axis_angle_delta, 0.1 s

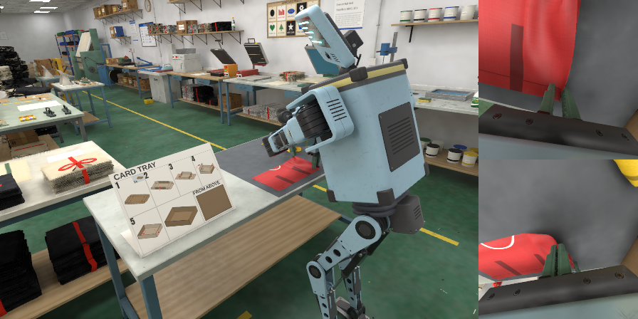R 441 -126 851, -37 6 -93, -2 -100 -5, 2. L 305 -141 816, 3 5 -100, 5 -100 -5, 15. Base. Camera -525 1045 1474, 72 -58 -40, -64 -76 -5

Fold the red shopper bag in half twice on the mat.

right position: 0.0 0.0 0.0; gripper: 0.5
left position: 0.0 0.7 -0.4; rotation: 0.96 0.27 0.01 1.1; gripper: 1.1
